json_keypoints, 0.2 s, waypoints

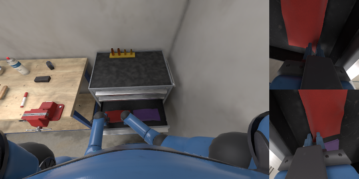R 388 49 694, 14 0 -99, 99 0 14, 18. L 387 239 694, 13 0 -99, -99 -1 -13, 18. Base. Camera 100 -3 1657, 54 -3 -84, -5 -100 0
{"right": {"points": [370.8, 49.0, 812.9, 368.7, 48.9, 691.3, 406.7, 48.9, 696.7]}, "left": {"points": [370.7, 239.0, 813.2, 367.7, 239.1, 691.7, 405.6, 239.3, 696.8]}, "base": [0.0, 0.0, 0.000]}

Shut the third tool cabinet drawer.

{"right": {"points": [372.4, 49.0, 842.5, 362.9, 48.5, 721.4, 401.1, 48.5, 724.4]}, "left": {"points": [372.1, 238.0, 840.0, 362.8, 238.4, 718.8, 400.9, 238.3, 721.9]}, "base": [-0.1, 0.0, 0.000]}
